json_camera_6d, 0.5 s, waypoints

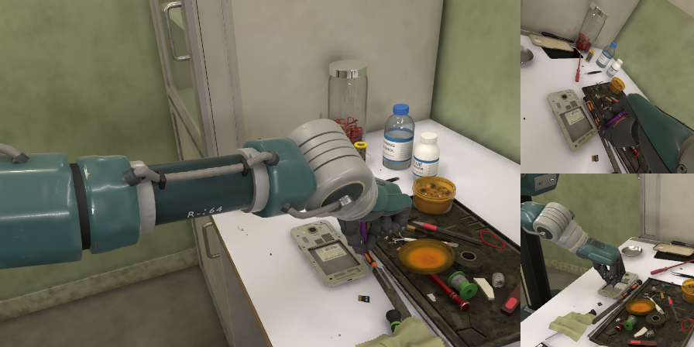R 137 93 599, 12 80 58, 62 -52 59, 0, tips 15 41 124, 24 56 126, 6 53 125, -10 41 62, -21 40 56. Camera 447, -8 -87 -49
{"arm": {"position": [0.137, 0.093, 0.599], "rotation": [-0.772, -0.291, 0.564, 0.623, -0.518, 0.586], "gripper": 0.000, "thumb": [0.015, 0.041, 0.124], "index": [0.024, 0.056, 0.126], "middle": [0.006, 0.053, 0.125], "ring": [-0.010, 0.041, 0.062], "little": [-0.021, 0.040, 0.056]}}

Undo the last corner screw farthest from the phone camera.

{"arm": {"position": [0.135, 0.091, 0.601], "rotation": [-0.356, -0.472, 0.806, 0.916, -0.346, 0.202], "gripper": 0.000, "thumb": [0.015, 0.045, 0.123], "index": [0.023, 0.051, 0.124], "middle": [0.006, 0.054, 0.125], "ring": [-0.010, 0.041, 0.062], "little": [-0.021, 0.040, 0.056]}}
